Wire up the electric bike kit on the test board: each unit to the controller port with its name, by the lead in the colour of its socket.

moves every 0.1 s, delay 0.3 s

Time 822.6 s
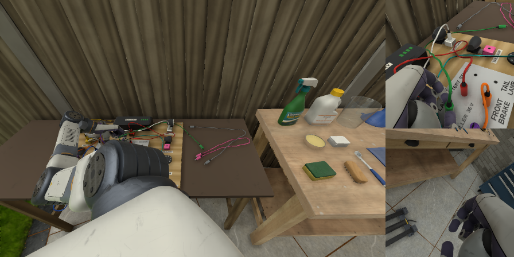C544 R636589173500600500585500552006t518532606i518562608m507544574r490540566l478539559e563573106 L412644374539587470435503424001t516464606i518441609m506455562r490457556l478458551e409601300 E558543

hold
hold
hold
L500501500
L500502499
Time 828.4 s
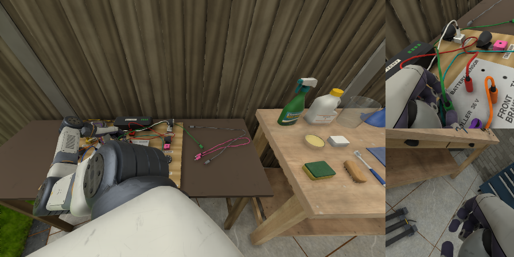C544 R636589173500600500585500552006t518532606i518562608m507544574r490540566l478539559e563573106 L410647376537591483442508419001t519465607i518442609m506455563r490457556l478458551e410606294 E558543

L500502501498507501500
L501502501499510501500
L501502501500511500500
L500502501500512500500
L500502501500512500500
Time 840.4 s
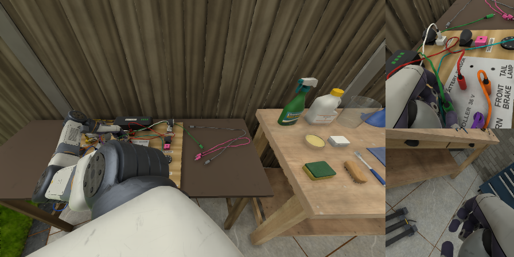C544 R636589173500600500585500552006t518532606i518562608m507544574r490540566l478539559e563573106 L411647376528593477425507435002t519466606i519442608m507455564r490457557l479459552e409602300 E558543

L500507499500490499500
L500507499500489499500
L500507499499489499500
L500507499499490500500
hold
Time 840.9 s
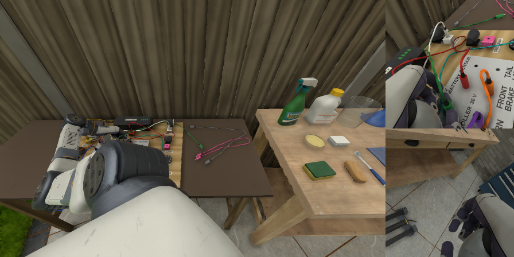C544 R636589173500600500585500552006t518532606i518562608m507544574r490540566l478539559e563573106 L410647376532593482432509427001t520464606i518441608m507455563r490457556l478458551e410604296 E558543

L501507500500497500500
hold
hold
hold
hold
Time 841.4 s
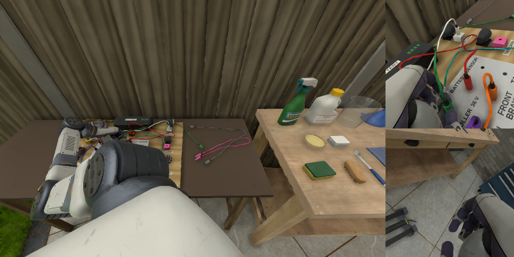C544 R636589173500600500585500552006t518532606i518562608m507544574r490540566l478539559e563573106 L410647376534593486441509420001t520464605i518441608m507455563r490457556l478458551e410606292 E558543

L501504500499501500500
L501502501498503501500
L501501501498505501500
L501501501498505501500
hold
hold
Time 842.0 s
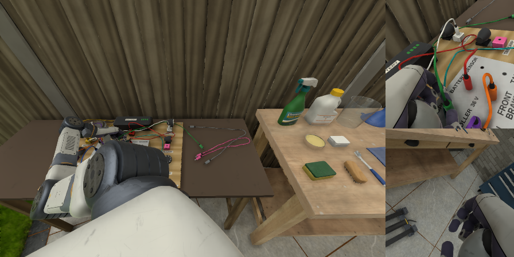C544 R636589173500600500585500552006t518532606i518562608m507544574r490540566l478539559e563573106 L411647375533593484440508420001t520464606i518441609m507455563r490457556l478458551e410606292 E558543

hold
Lt502472479
Lt501479488i505522484m500501502r500501502l500501501
L501501501t498494497i501506495m500501506r500501503l501502505
Lt497507501i499494499m500503508r500502508l501503506
Lt497509502i499491499m500501508r500501505l501502506
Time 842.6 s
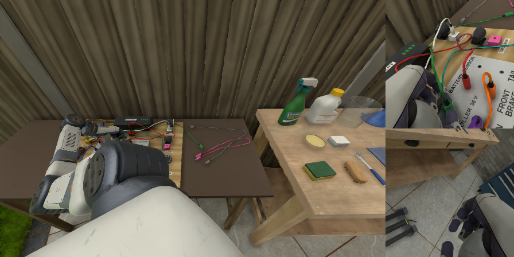C544 R636589173500600500585500552006t518532606i518562608m507544574r490540566l478539559e563573106 L411647375532593481436506423001t520464606i518441609m507455563r490457556l478458551e410604294 E558543

Lt498510502i499490500
Lt499506500i499496500m500499503r500500502
Lt500504498l500500502
Li500501500r500500502l500500501
Lt500501499i500501500r500500502
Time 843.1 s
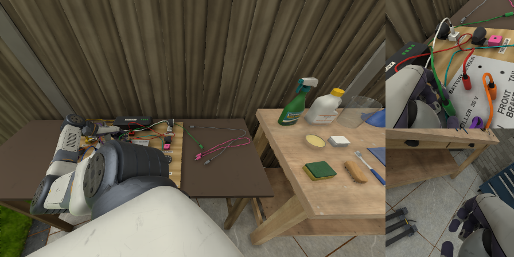C544 R636589173500600500585500552006t518532606i518562608m507544574r490540566l478539559e563573105 L411647375532593481436506423014t517473608i517432607m507457573r490459563l479461558e410604294 E558543

L500499500500500501500
Lt500499500
L500499500t500499501
Lt500499501
hold
L500500501t500499500
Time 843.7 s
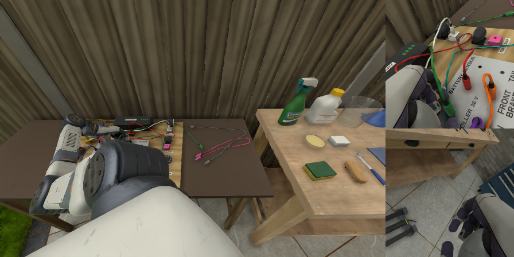C544 R636589173500600500585500552006t518532606i518562608m507544574r490540566l478539559e563573105 L411647375531593481436506423015t517475606i517433607m507457574r490459566l479461559e410604294 E558543

hold
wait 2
L499497501t500502500i500498500
L497493503501500502500
L495489504501500503500
L494486505502500505500
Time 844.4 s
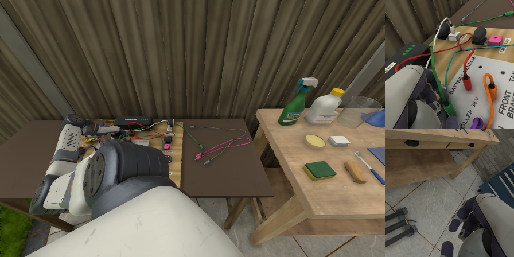C544 R636589173500600500585500552006t518532606i518562608m507544574r490540566l478539559e563573106 L411647376531593481436506423013t517473606i517433607m507457574r490459566l479461559e410604294 E558543

L493483505503500507500
L494480505504500509500
L496479503504500509500
L498480502504500509500
L499487501
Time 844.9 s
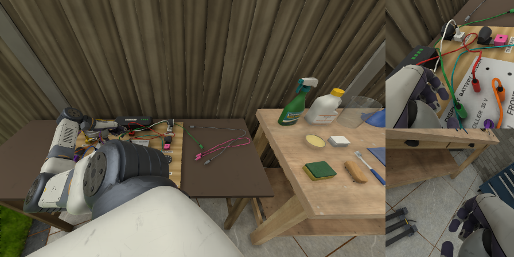C544 R636589173500600500585500552006t518532606i518562608m507544574r490540566l478539559e563573106 L408641378523596484436503423016t517475606i517431608m507457574r490459566l479461559e408602294 E558543

hold
hold
L500501500500500500500
hold
hold
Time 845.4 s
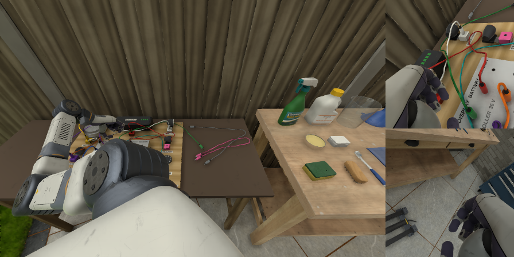C544 R636589173500600500585500552006t518532606i518562608m507544574r490540566l478539559e563573106 L407634379514598489436500423016t517475606i517431608m507457574r490459566l479461559e406599292 E558543

Lt500501501i500499502m500500501
Lt501506509i500492511m499499512
Lt500519517i501478517m498487534
Lt499530515i504471513m499456546
Lt500530506i505475504m501443535
Lt498518500i505487500m502453514
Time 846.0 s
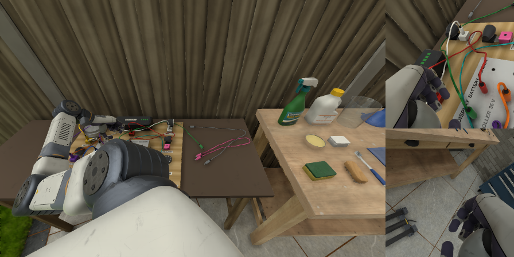C544 R636589173500600500585500552006t518532606i518562608m507544574r490540566l478539559e563573106 L407634379514598489436500423023t518479613i517425616m506457583r490459566l479461559e406599292 E558543

Li503495499m501476501
Lt498506498
L499500499
Lt500506498
hold
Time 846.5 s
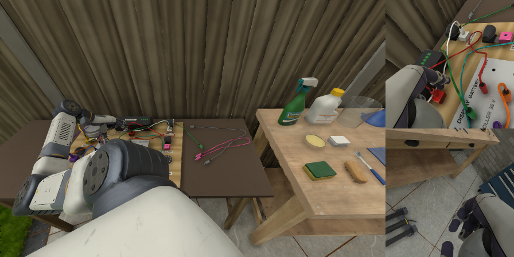C544 R636589173500600500585500552006t518532606i518562608m507544574r490540566l478539559e563573105 L407634379514598489436500423096t515509624i523395625m506395625r490459566l479461559e406599291 E558543

Lt501506498
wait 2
Lt501497501i500503500m500505500
Lt501483502i500512501m500513501
L500500499501499501500m500513500
Lt500488500i501507499m500512500
L501500500t500490500i501507499m500512500
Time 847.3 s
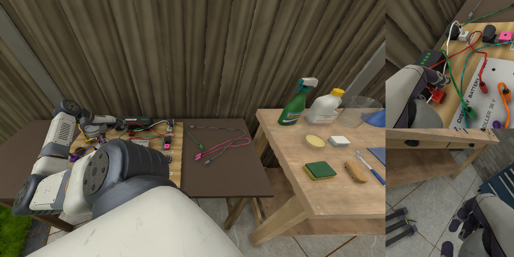C544 R636589173500600500585500552006t518532606i518562608m507544574r490540566l478539559e563573105 L407634379514598489436500423096t514511623i523397625m506395625r490459566l479461559e406599292 E558543

Lt500488499i500510499m500512500
Lt500488500i500511500m500512500
L500501500501500501500t500489500i500512500m500512500
Lt500491500i500512500m500511500
Lt500498500i500505500m500505500
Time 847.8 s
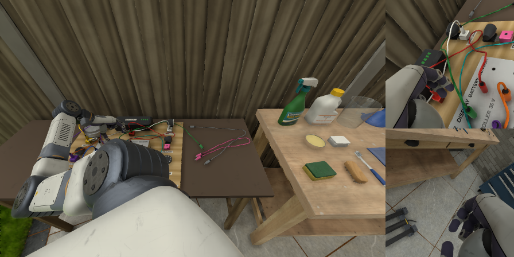C544 R636589173500600500585500552006t518532606i518562608m507544574r490540566l478539559e563573106 L407634379513599490436500423059t515489624i524414625m506416625r490459566l479461559e406599291 E558543

Lt500498500i500505500m500503500
L501501500500500501500t501497499m500502499
Lt502481495i499510498m500510497r500500498l500499498
L500500499501500501500t500494499i499504499m500503499r500500499l501500500
L500500499t501485496i499509498m500507498r500500498l500500498
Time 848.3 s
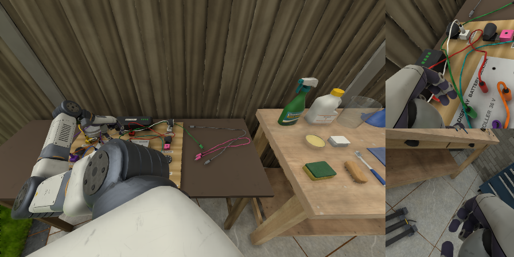C544 R636589173500600500585500552006t518532606i518562608m507544574r490540566l478539559e563573106 L407635379512599491436500423034t515478624i524428625m506430625r490459566l479461559e406599290 E558543

Lt499509503i501496501m500495502r500500501l500500501
hold
L500501500500500501500m500494502
hold
L501500500501500501500t500502500
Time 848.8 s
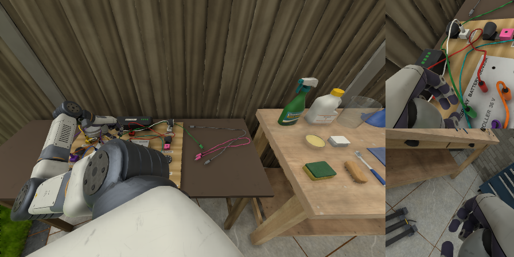C544 R636589173500600500585500552006t518532606i518562608m507544574r490540566l478539559e563573106 L407635379511599491436500423012t516464622i523437624m506437623r490459564l479461558e406600289 E558543

L501500500
hold
hold
L500503498500493500500t500499500
L500506496500485500500t501490498i499504500m500505499r500500499l500500499
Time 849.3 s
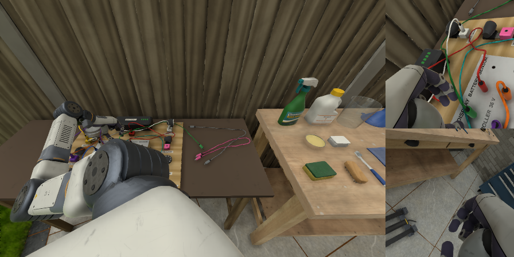C544 R636589173500600500585500552006t518532606i518562608m507544574r490540566l478539559e563573106 L407635379510599492436500423029t515475625i524431625m506431625r490459566l478461559e406600289 E558543

L502510493500480500500t500497500i500502500m500503500r500500501l501500500
L504512493501480501500t501487497i499506499m500506498r500500499l501500499
L506512495500485501500t500503501i501500500m500499500r500500501l500500501
L507510497500490501500i500499501
L507507498500494500500m500498501
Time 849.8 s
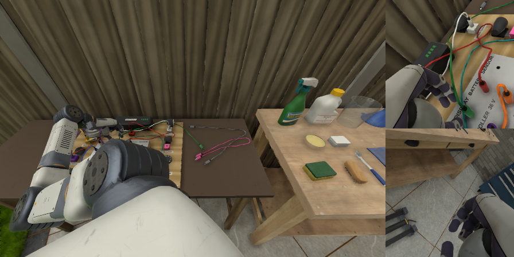C544 R636589173500600500585500552006t518532606i518562608m507544574r490540566l478539559e563573106 L407637377511599494450500413021t515470624i523434625m506434625r490459565l479461559e408603284 E558543

L505505498500496500500i500499500
hold
hold
hold
L500501500t500494500i500505500m500505500
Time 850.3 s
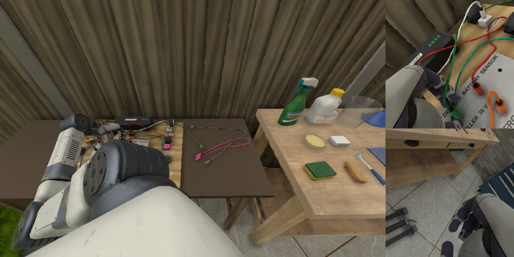C544 R636589173500600500585500552006t518532606i518562608m507544574r490540566l478539559e563573105 L410642375511599496466500406024t515472625i524434626m506434625r490459566l478461560e411607277 E558543

hold
Lt500494500i500505500m500505500
Lt500495500i500505500m500505500
Lt500495500i500505500m500505500
Lt499500500i500505500m500505500
Li500506500m500505500
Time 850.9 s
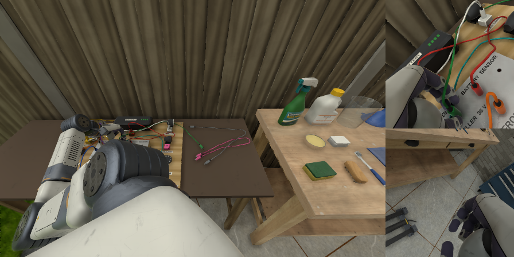C544 R636589173500600500585500552006t518532606i518562608m507544574r490540566l478539559e563573106 L411642375510599496466500406014t515467625i524438625m506439625r490459566l478461560e411608277 E558543

Li500501500m500505500
L500500500t500492498i499503499m500502499
Lt502480494i498508497m500506496r500500497l501500498
Lt502476492i498511496m499509495
Lt502478492r500500497l501500497
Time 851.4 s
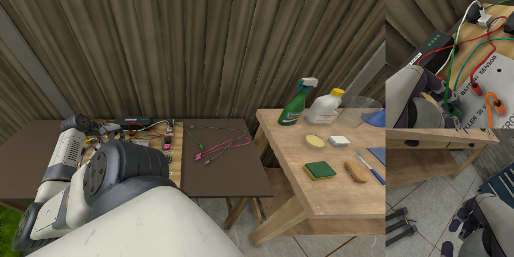C544 R636589173500600500585500552006t518532606i518562608m507544574r490540566l478539559e563573106 L411642375511599496466500406007t515467625i524444626m506446626r490459566l478461560e411608277 E558543

Lt502478492m499510495r500500497
Lt503478491i497511495l501500497
Lt503477491m500511495r500500497
Li496512495m500511494r500500497l500500498
Lt503477490l500500498
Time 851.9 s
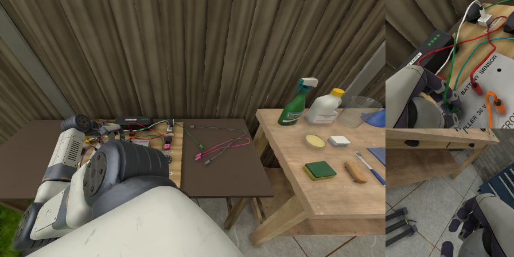C544 R636589173500600500585500552006t518532606i518562608m507544574r490540566l478539559e563573106 L410642375510599496466500406002t515463625i525445626m505445625r490459563l479461557e411608277 E558543

Lt503476490m500512494r499499497l500500498
L501500499t503475489i496514495l500499498
L501500499t503472488i496515494m499514493
L501500499500500500500t503472487i496516493m498514492r500499499l500499499
Lt503472487i496516493m499515492r500499499l500499499
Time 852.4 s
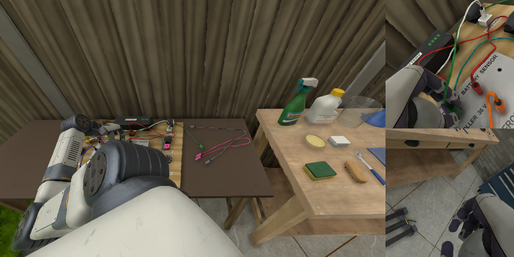C544 R636589173500600500585500552006t518532606i518562608m507544574r490540566l478539559e563573106 L410642375510599496466500406002t515462624i525444626m506445626r490459559l479461553e411608277 E558543

Lr500499499
hold
hold
hold
hold
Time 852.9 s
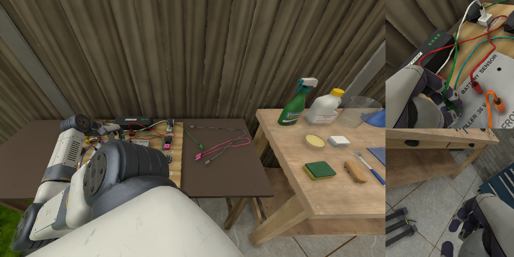C544 R636589173500600500585500552006t518532606i518562608m507544574r490540566l478539559e563573106 L410642375510599496466500406000t516457623i527444626m506454621r490458556l478459551e411607277 E558543

L500501501t501479491i494515494m499502499r500499499l500499500
L499502500t500482493i494514495m499501500
Lt500484494i495513496m500500501
L498502499t500486495i496513496m500499501
L498503499t500487495i496513496
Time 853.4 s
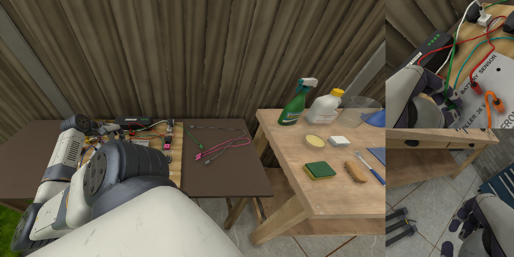C544 R636589173500600500585500552006t518532606i518562608m507544574r490540566l478539559e563573106 L410642375510599496466500406000t517458623i527443626m506455621r490458556l478458551e411607277 E558543

L498503499
L498503499t500488496
L498504499i496512496
Lt500489496
hold
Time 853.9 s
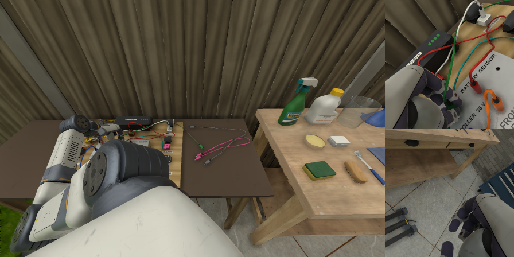C544 R636589173500600500585500552006t518532606i518562608m507544574r490540566l478539559e563573106 L410642375510599496466500406000t516457624i526443627m505455621r490457556l478458551e411607276 E558543

hold
L498504499
hold
L498505498
hold
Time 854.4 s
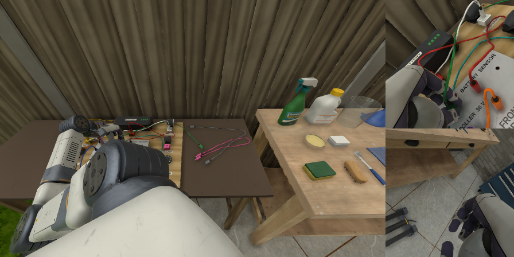C544 R636589173500600500585500552006t518532606i518562608m507544574r490540566l478539559e563573106 L410642374510599497466500406000t516457624i526443627m505454622r490457556l478458551e411608276 E558543

L498506499
L498507499
hold
hold
hold
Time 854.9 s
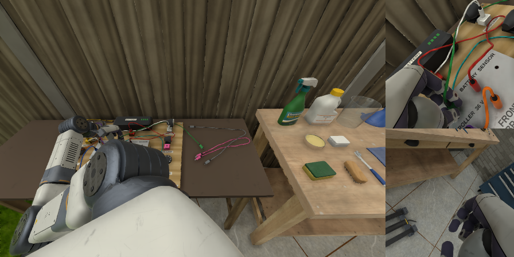C544 R636589173500600500585500552006t518532606i518562608m507544574r490540566l478539559e563573106 L410642374510599497466501406000t516457624i526444627m505454622r490457556l478458551e411608276 E558543

hold
L499504501
hold
L499505501
L499506500
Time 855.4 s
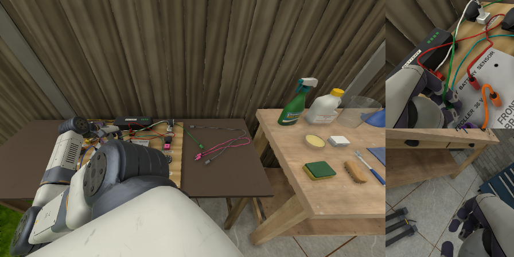C544 R636589173500600500585500552006t518532606i518562608m507544574r490540566l478539559e563573106 L409642373510599497466500406000t516456624i525447626m505454622r490457556l478458551e411608275 E558543

L499507500
L499508500
hold
L499508501
L499508501
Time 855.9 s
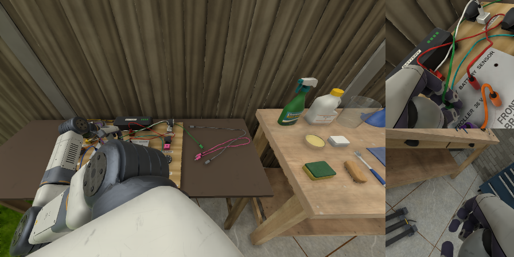C544 R636589173500600500585500552006t518532606i518562608m507544574r490540566l478539559e563573106 L409643373510599497466501406000t516456624i526446626m505454621r490457556l478458551e411608275 E558543

hold
hold
L499508500499499500500t500488495i496510496m500501500
L500509500499498500500t500485494i496511496m500502500
L500510500499496500500
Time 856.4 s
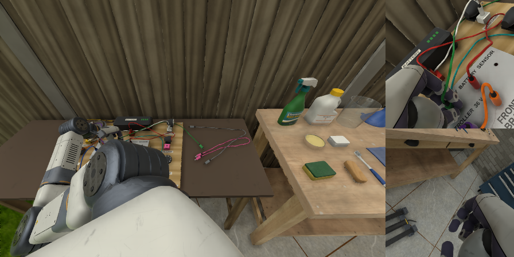C544 R636589173500600500585500552006t518532606i518562608m507544574r490540566l478539559e563573106 L409643374510599497466501406000t517456624i526446626m505455621r490457556l478458551e411608275 E558543

L500511500499495500500
L500511500499494500500
L500512500499494500500
L500511500499495500500
L500511501
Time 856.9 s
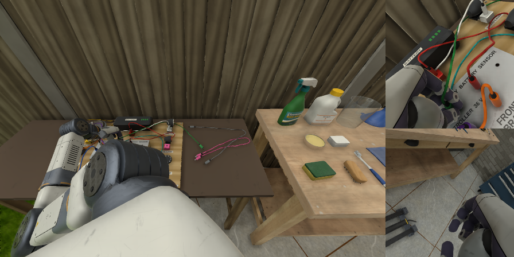C544 R636589173500600500585500552006t518532606i518562608m507544574r490540566l478539559e563573106 L409643374511599498470501405000t516456624i526447626m505455621r490457556l478458551e412609275 E558543

hold
hold
hold
L500512501498499500500
L500513501498498500500
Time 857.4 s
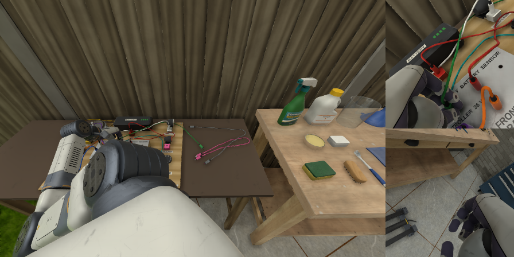C544 R636589173500600500585500552006t518532606i518562608m507544574r490540566l478539559e563573107 L409644374511599499476502403000t516456624i526448626m505456621r490457556l478458551e413610273 E558543

L500514501498497500500
L500514502498496500500
L500515502498496500500
L500515502498496500500
L500515501
hold
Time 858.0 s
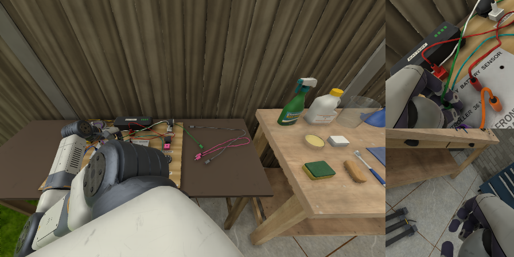C544 R636589173500600500585500552006t518532606i518562608m507544574r490540566l478539559e563573107 L409644374511599499480502402000t516456624i526448626m505456621r490457556l478458551e413610273 E558543

hold
hold
hold
L500512502496500500500
L500513502495500500500
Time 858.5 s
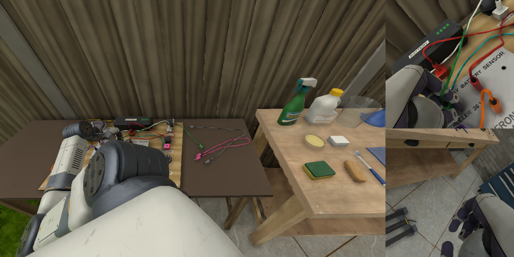C544 R636589173500600500585500552006t518532606i518562608m507544574r490540566l478539559e563573107 L409645374510599500483501401000t517456624i526448626m505456621r490457556l478458551e414611273 E558543

L500513502494499501500
L500513502493498501500
L500514501494497500500
L500514501497496500500
L500514500498497500500
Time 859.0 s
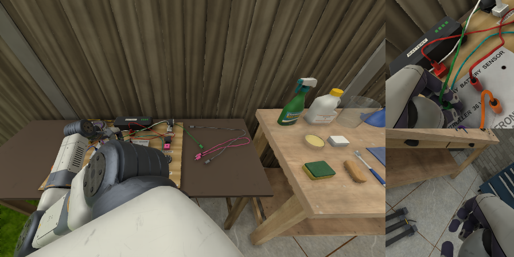C544 R636589173500600500585500552006t518532606i518562608m507544574r490540566l478539559e563573107 L409645374510599495484497401000t517456624i525449626m505456621r490457556l478458551e413610274 E558543

L500514501498498500500
hold
hold
L500509500500501500500
L500506500502502499500
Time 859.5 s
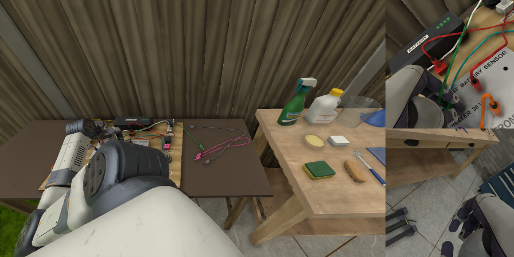C544 R636589173500600500585500552006t518532606i518562608m507544574r490540566l478539559e563573107 L410645374510599493488495401000t517457624i525449625m505457621r490457556l478458551e413610275 E558543

L500504500503503499500
L500502500504504499500
L500501500t500484493
hold
hold
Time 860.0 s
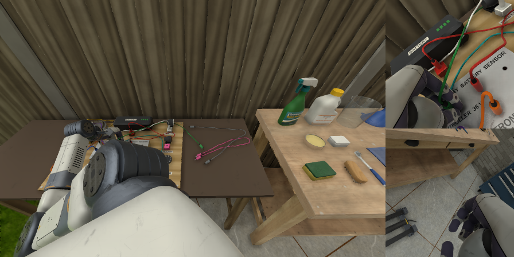C544 R636589173500600500585500552006t518532606i518562608m507544574r490540566l478539559e563573106 L410645373510599497485498401000t517456624i526448626m505456621r490457556l478458551e413610273 E558543

Lt500506500i500496501l501500500
Lt501504499
Lt502504499i500496501
Lt499509501i499498500m500499501
Lt497510501i499501499m500498501
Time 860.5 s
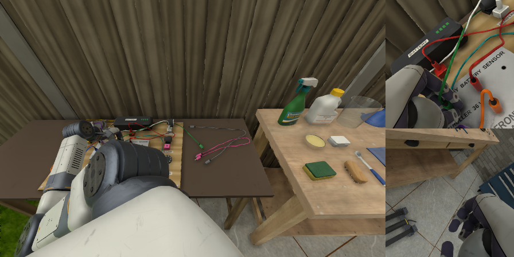C544 R636589173500600500585500552006t518532606i518562608m507544574r490540566l478539559e563573106 L410645373511599498484500401000t517458623i526446626m505456621r490457556l478458551e414611272 E558543

Li499502499m500497501
Lt498507501i500499500m500499500
Lt500507501
Lt501506501
Lt502505501
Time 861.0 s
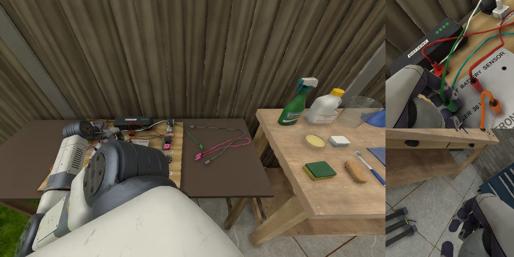C544 R636589173500600500585500552006t518532606i518562608m507544574r490540566l478539559e563573105 L410645373511599498484500401002t516467623i526443626m505456621r490457556l478458551e414611272 E558543

L500501498t503503501
Lt504502501i499499500
Lt504501501
hold
Lt503503501
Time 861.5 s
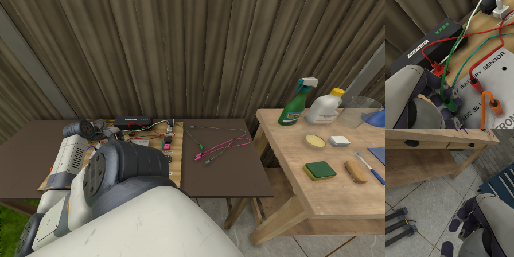C544 R636589173500600500585500552006t518532606i518562608m507544574r490540566l478539559e563573105 L410645373511599498483500401005t516468624i526441627m505456621r490457556l478458551e414610272 E558543

Lt503505501i499496500
Lt502507501
Lt502509501i499496500
Lt501511501i501496500
Lt501511501i502495500
